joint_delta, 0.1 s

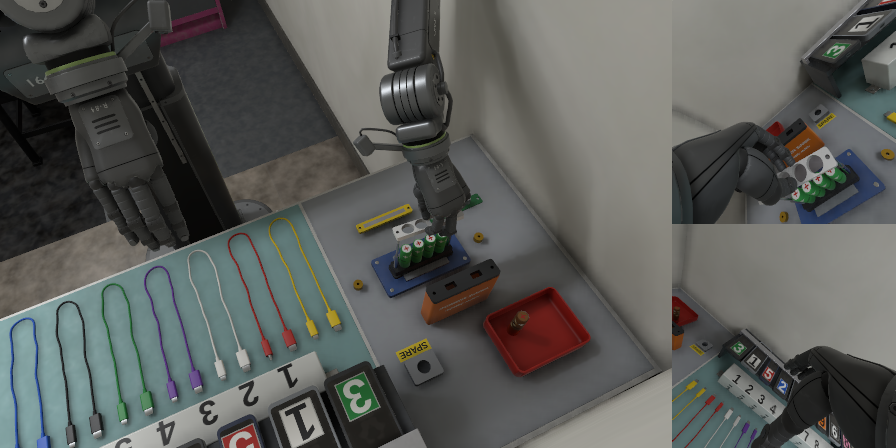R joints 137 5 -113 101 -84 67 -87, 468 75 379, 0 0 -100, 100 0 0, 81, tips 13 -10 103, 18 89 104, 3 90 105, -11 90 102, -24 88 86. L joints 58 80 -72 110 56 -52 44, 495 393 144, -5 1 -100, -100 -8 5, 11, tips 10 -27 104, 20 -48 105, 5 -52 104, -8 -35 48, -18 -34 44. Torso joints 783. Base. Camera 805 147 774, -50 16 -85, 39 92 -6

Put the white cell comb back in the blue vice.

L510475506486497435543489t505479492i499510496m500508496r500500500l500500500 B500500500
